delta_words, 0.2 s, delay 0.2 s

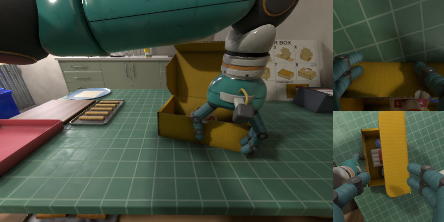R 142 -84 309, -23 95 23, 36 -14 92, 55, tips 0 -36 145, 12 36 147, -12 36 146. L 123 179 227, 4 99 14, -94 -1 34, 77, tips 0 47 145, 12 -46 146, -12 -47 147. Base. Head 0 26. Camera 220, 0 43 90, 100 0 0

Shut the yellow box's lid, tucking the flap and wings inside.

R right 0 open 1t500500500i500501500m500500500 L right 11 up 3 away 16 ccw 10 open 1t500500500i500500500m500500500 E501500
